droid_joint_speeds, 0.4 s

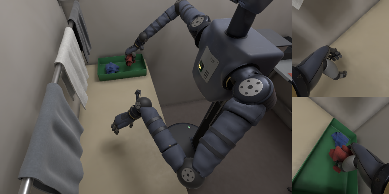R joints 50 92 -86 100 59 -20 36, 438 -524 887, 1 0 -100, 100 -8 1, 12, tips 21 39 122, 20 74 125, 2 58 130, -13 56 122, -28 87 110. L joints 49 32 -70 110 22 -83 68, 519 80 914, 0 0 -100, -100 3 0, 52, tips 15 -13 124, 21 -80 125, 4 -80 125, -13 -81 122, -27 -83 109. Torso joints 766. Base. Camera 463 497 1636, -9 -64 -76, -99 14 0

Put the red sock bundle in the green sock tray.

[-0.19, -0.23, -0.09, -0.25, -0.54, 0.23, 0.51, 1.00, 0.000, 0.000, 0.000, 0.000, 0.000, 0.000, 0.000, 0.000, 0.000, 0.000, 0.000, 0.000, 0.000, 0.000, 0.000, 0.00, 0.00, 0.00, 0.00, 0.00, 0.00, 0.00, 0.46, 0.000, 0.000, 0.000, 0.000, 0.000, 0.000, 0.000, 0.000, 0.000, 0.000, 0.000, 0.000, 0.000, 0.000, 0.000, 0.000, 0.000, 0.000, 0.000]
